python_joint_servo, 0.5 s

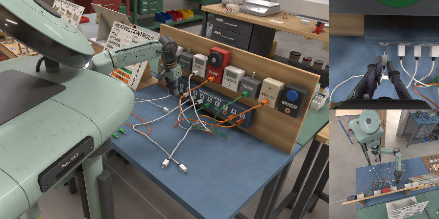R joints -45 107 81 84 -100 -87 -23, 836 -11 935, 24 -8 -97, -32 -95 0, 14. Torso joints 572. Base. Camera -258 -466 1558, 78 35 -52, 44 -90 5
arm.servo_j([-0.790, 1.865, 1.416, 1.474, -1.752, -1.510, -0.399])
arm.gripper.move(0.014)
torso.move(0.572)
base.move(0.000, 0.000, 0.000)

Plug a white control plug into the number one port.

arm.servo_j([-0.772, 1.866, 1.422, 1.453, -1.741, -1.508, -0.402])
arm.gripper.move(0.000)
